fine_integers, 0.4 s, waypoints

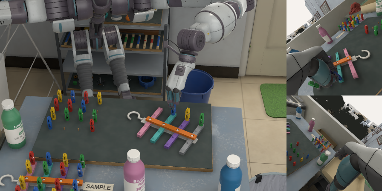R 550 -479 363, 0 0 -100, 100 0 0, 119, tips 21 -14 152, 30 130 154, 6 130 155. L 774 160 90, 3 -3 -100, -83 55 -4, 0, tips 21 -47 152, 25 -72 154, 8 -56 79. Camera 2087 -288 1240, -76 19 -63, 25 97 -1
54959,-47922,36304,22219,22192,10,11900,2127,-1357,15191,2995,12958,15361,573,13026,15451,77359,16036,9041,-14765,27554,-639,0,2130,-4718,15232,2492,-7227,15432,848,-5591,7898

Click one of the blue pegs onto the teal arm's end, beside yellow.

54994,-47941,36293,22212,22200,8,11900,2124,-1353,15192,2996,12954,15362,572,13023,15453,77390,16068,8728,-14872,27518,-576,0,2194,-5011,15135,2538,-6877,15337,848,-5591,7913
